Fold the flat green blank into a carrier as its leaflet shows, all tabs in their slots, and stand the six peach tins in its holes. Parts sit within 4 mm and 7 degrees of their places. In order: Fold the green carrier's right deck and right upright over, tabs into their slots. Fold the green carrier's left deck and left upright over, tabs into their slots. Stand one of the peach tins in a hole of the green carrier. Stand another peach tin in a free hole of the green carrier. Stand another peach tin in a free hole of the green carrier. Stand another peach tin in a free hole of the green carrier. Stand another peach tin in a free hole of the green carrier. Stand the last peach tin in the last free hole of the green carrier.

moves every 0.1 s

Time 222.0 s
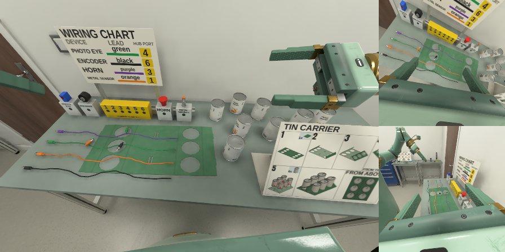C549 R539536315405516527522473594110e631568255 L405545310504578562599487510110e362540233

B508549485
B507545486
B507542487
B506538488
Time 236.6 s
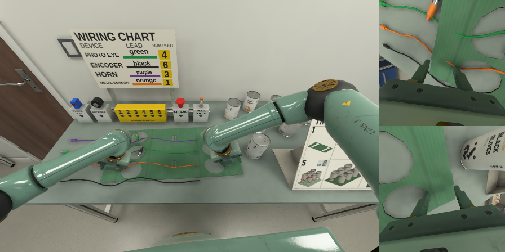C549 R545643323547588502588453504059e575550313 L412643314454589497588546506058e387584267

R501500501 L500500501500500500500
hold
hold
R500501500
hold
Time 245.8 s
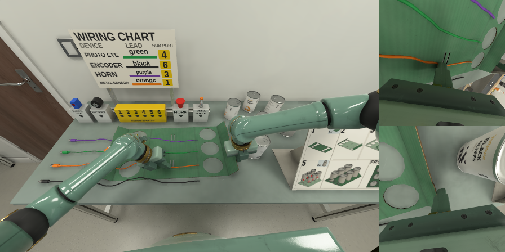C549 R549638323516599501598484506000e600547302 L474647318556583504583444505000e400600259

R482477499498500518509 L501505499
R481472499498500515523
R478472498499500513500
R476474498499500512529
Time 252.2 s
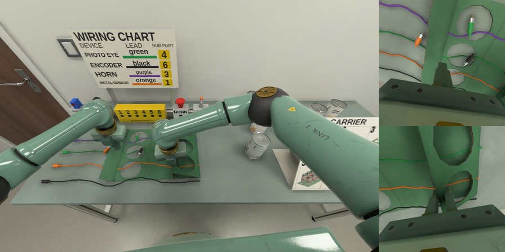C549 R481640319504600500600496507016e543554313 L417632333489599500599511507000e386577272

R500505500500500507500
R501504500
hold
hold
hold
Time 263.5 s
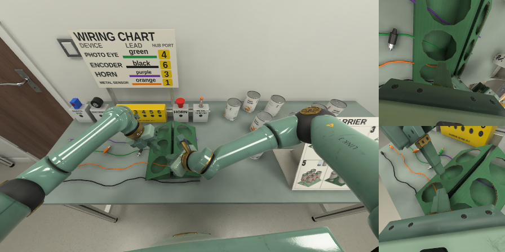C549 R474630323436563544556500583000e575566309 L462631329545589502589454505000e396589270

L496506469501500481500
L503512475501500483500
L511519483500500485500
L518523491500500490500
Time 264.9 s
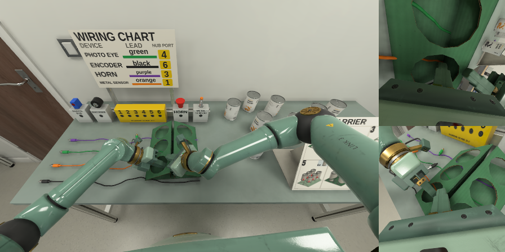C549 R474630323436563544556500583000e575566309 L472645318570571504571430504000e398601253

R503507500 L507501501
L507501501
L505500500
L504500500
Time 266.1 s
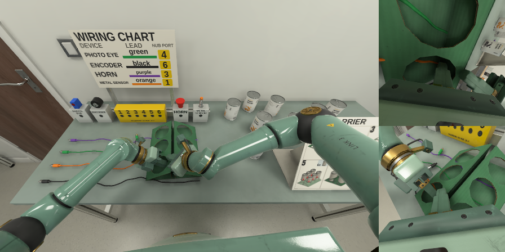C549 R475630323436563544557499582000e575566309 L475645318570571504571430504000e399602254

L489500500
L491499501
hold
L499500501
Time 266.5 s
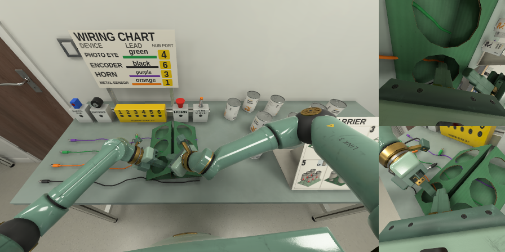C549 R475630323436562545557499583000e575566309 L472644318570571504571430504000e397601253

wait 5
L499501501
hold
hold
L500500501
L501500501
R501508500498498498500 L506501502500498500500
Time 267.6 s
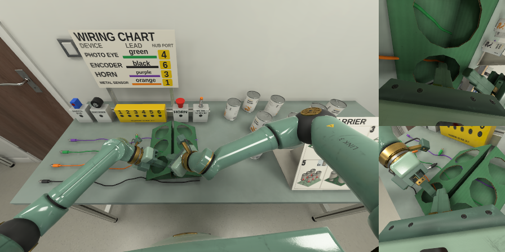C549 R475630323436562545557499582000e575566309 L471645318570571504571430504000e397601253

R501506500498497498500 L511501502500497500500
R501505500498498498500 L510500501500498500500
L507500500
L504500500
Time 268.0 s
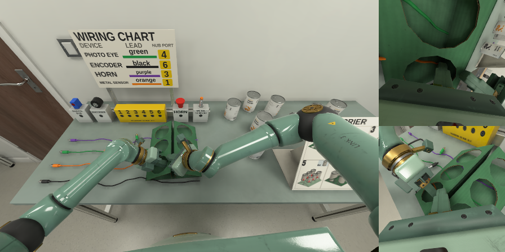C549 R475630323435563542554499584000e576564309 L475645318570571506571430506000e400602253

L504501500
L505501500
L506501500
L505501501
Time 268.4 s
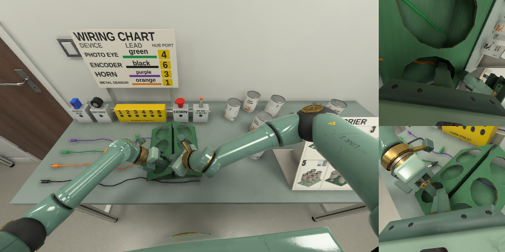C549 R475631322435564542554499584000e575565309 L476645318570571506571430506000e400603254

R499503500
R500504500 L498500499
R500506500 L494500499
R500506500 L490500499
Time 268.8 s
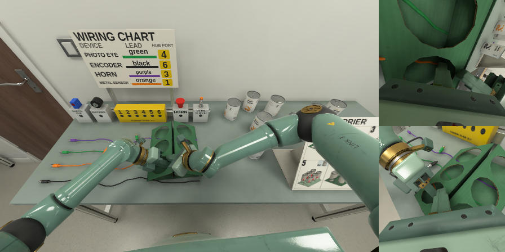C549 R475631323435564542554499584000e575565309 L476645318570571506571430506000e400602254

R500506500 L488500499
L491499500
hold
R501506500
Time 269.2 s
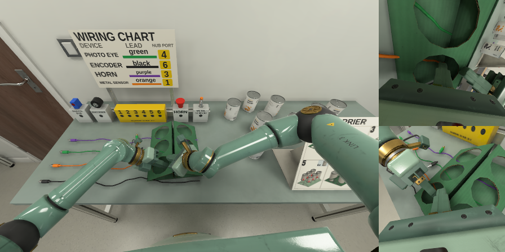C549 R475632323435563542554499584000e575565309 L472644318570571506571430506000e398602253

hold
hold
R501498500498499499500 L494494499
R501491500498498499500 L488488498
R501488500 L484483498500499501500e488492496
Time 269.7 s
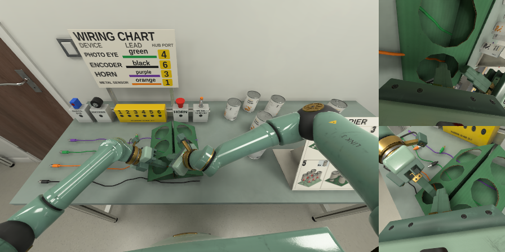C549 R475630322435564540553500585000e576563309 L470642317570571506571430506000e395600251

R503492499500499500500 L483480497500499503500e486490498
R510497500 L483478497499499505500
R517503501 L483478498499499507500
R513508502 L486481499499499506500
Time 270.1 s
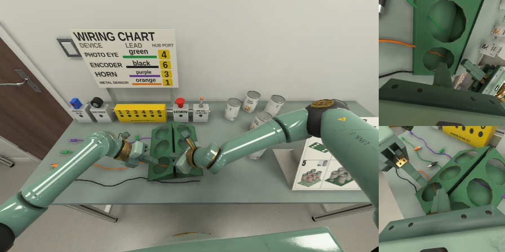C549 R479629323434564540552500585000e580561309 L462633316564576507576435508000e388595252

R505512500 L490487498499499505500
R500510500 L494494499
R500508500 L498498500
R500509500
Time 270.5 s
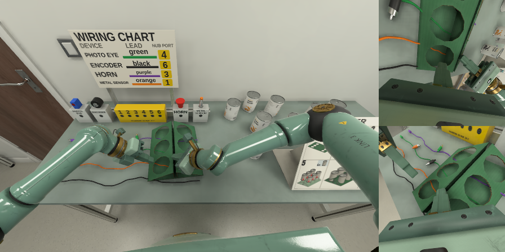C549 R480631324434563540552499586000e581563308 L459629316561579507579439509000e385592253

hold
hold
hold
hold
R503494500 L489496502504499504514
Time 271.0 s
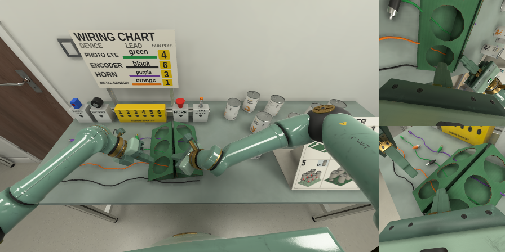C549 R480631323434563541552499586000e581564308 L459629316561579507579439509000e385592253

R508481502498501498514 L478493504508498509526
R517473514499505499510 L472491504511498511500
R529478524500511500520 L471490503512498511515
R537486533500515500500 L470490504512498512500
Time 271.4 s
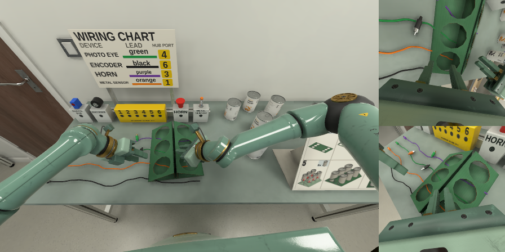C549 R488622329438564545559500581023e588555307 L448625318548585521587450503041e379587249

R540494538499517499513 L470490504511497512514
R541496540499517499500 L469490505512497512500e488490485
R540497539500517500513 L469490504512498512514e489491485
R541497539500517500500 L470489503511498512500
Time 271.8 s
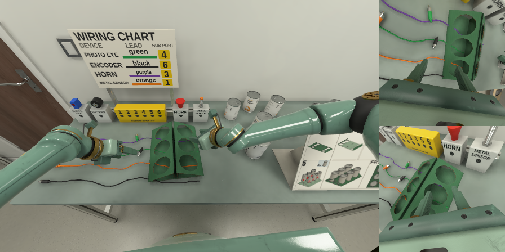C549 R506620346452565558577501563049e597551303 L434621320531587538594467499069e373582242

R542497539500518499513 L470489504511497511514
R541496538500518499500 L470489505512497511500
R541497537500517499513 L469489504512497512515
R542497537500517499500e504492498 L470488503512497512500
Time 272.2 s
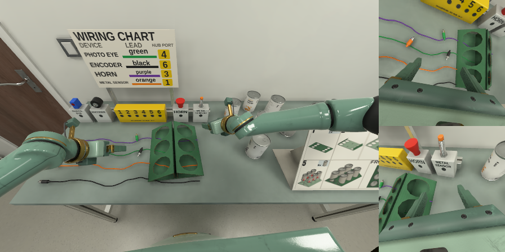C549 R525619363469566569591500541075e601549301 L421616322514583554599484498098e368575236

R542496538499518500513 L471488503511498512508
R542496538499518500500 L476490503509498510500
R542497537500517499512 L481493502508498507500
R541497536500517499500 L489496501
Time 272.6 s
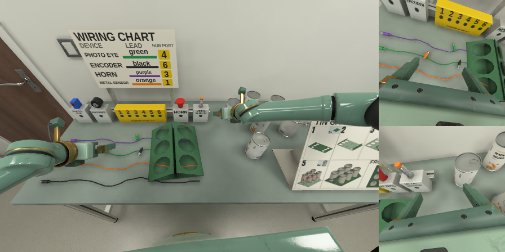C549 R544618380488567574599501515100e601547301 L410612323501575566600499500106e365569230

R537496533500516499506
R529497526500512499500 L500500500500500501500
R520498517500508500500 L500500500
R510499508500505500500
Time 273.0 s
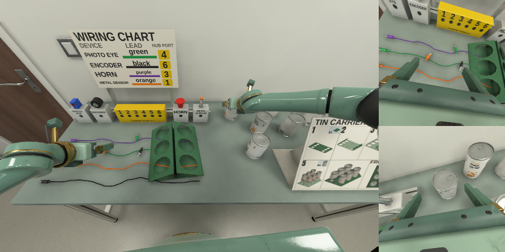C549 R557616391502567574600500496106e599546303 L409611323500574567600500500106e364569230

R503499502
hold
hold
hold
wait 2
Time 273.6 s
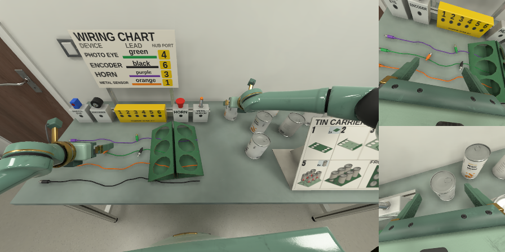C549 R557616392504567574600500495106e598546303 L409611323500574567600500500106e364569230

L501499498
hold
hold
hold
R502505507500500500496
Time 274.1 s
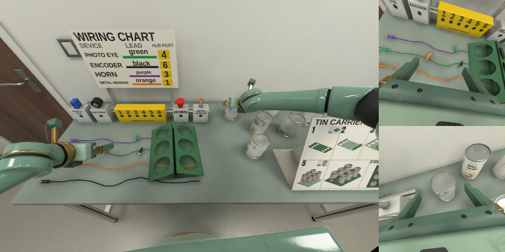C549 R557616392504567574600500495106e598546303 L409611323500574567600500500106e364568230

R503511514500500500494
R503516518
R502518520
R501518520
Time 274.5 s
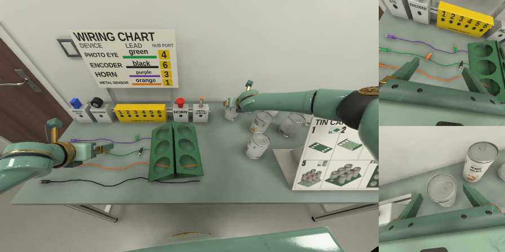C549 R559623400504567574600500495100e592551306 L409611323500574567600500500106e364568230

R501517519500500500497
R501513515
R501509510
hold
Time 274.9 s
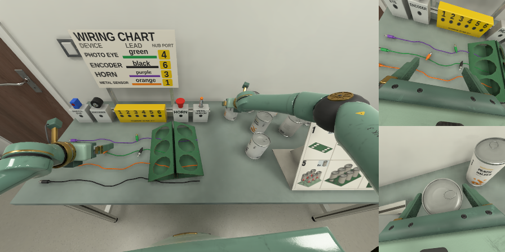C549 R559629407504567574600500495097e583556309 L409611323500574567600500500106e364568230

R500500501
hold
R500500499500500500493
hold
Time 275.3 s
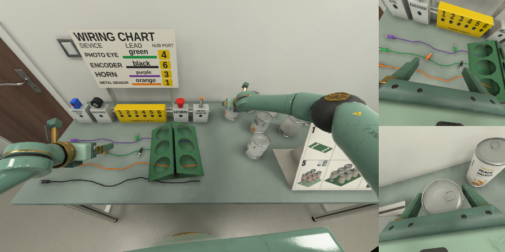C549 R559629407504567574600500495090e583556309 L409611323500574567600500500106e364569230

hold
R500499500500500500460
R500499500500500500460
R499499500500500500490
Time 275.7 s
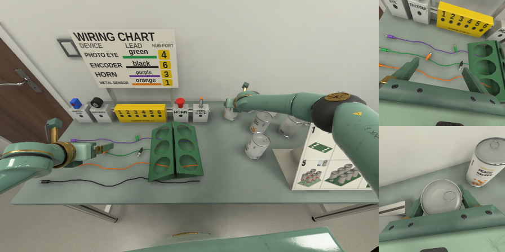C549 R559629407504567574600500495074e583556309 L409611323500574567600500500106e364569230

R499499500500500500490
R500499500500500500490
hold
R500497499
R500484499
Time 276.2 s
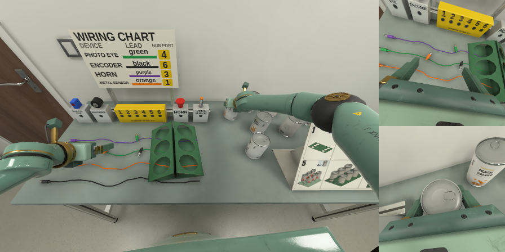C549 R559629407504567574600500495074e583556309 L409611323500574567600500500106e364568230

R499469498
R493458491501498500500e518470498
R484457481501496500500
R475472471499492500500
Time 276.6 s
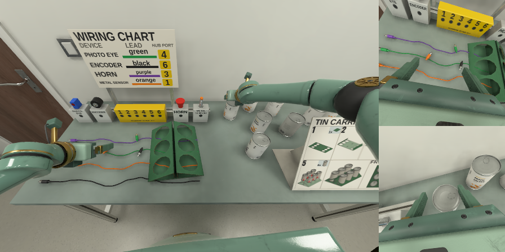C549 R555613403502566575600500498076e591545308 L409611323500574567600500500106e364568230

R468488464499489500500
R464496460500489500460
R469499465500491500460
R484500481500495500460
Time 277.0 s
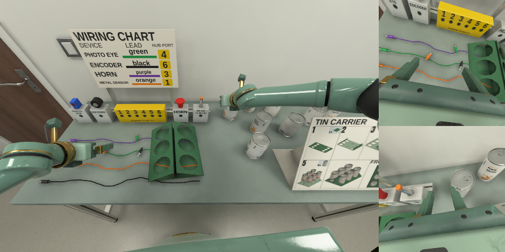C549 R541610387491567574599500513025e597542305 L409611323500574567600500500106e364568230

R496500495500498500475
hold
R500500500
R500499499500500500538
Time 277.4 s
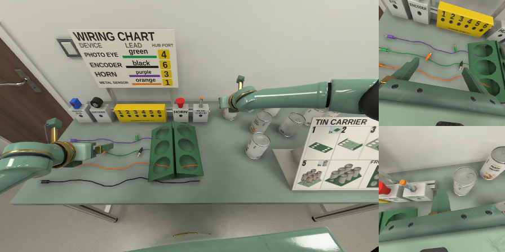C549 R540610386490567574599500514000e597542304 L409611323500574567600500500106e364568230

R507502502500502500500
R518506507500506500540
R527510510500509500540
R531511511500511500540
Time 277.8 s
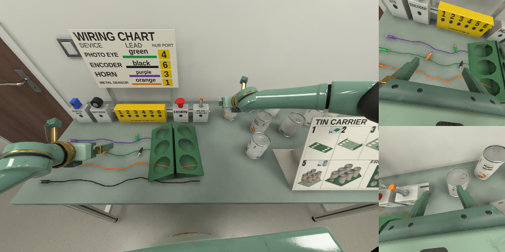C549 R547613389496567574600500506078e598544304 L409611323500574567600500500106e364568230

R527509510500510500528
R519506506500507500500
R510503503
R504501501500501500500
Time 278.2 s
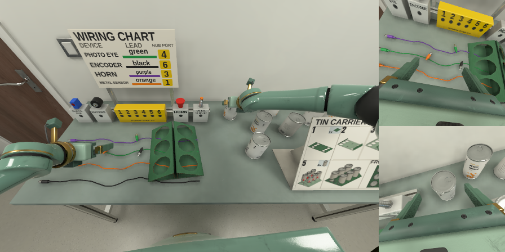C549 R556616392503567574600500496106e598546303 L409611323500574567600500500106e364568230

R501500500
hold
hold
R501505506500500500496
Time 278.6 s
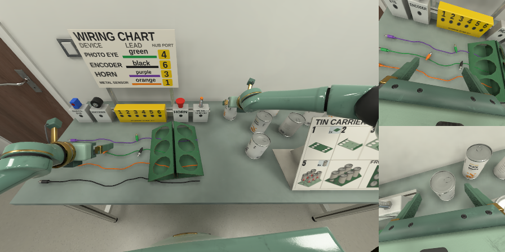C549 R557616392503567574600500495106e598546303 L409611323500574567600500500106e364568230

R503511514500500500493
R503515519
R502517520
R502518520
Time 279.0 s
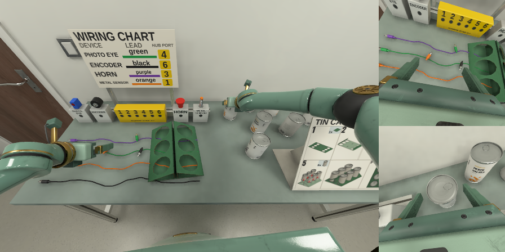C549 R558623401503567574600500495099e591550306 L409611323500574567600500500106e364568230

R502517519
R501514515
R500508510500500500497
R500504504
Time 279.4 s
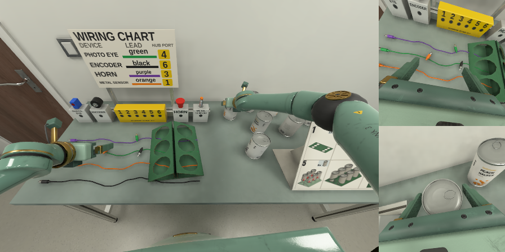C549 R558629407503567574600500495096e583555309 L409611323500574567600500500106e364568230

R500500501
R500499500
R500499500500500500494
hold
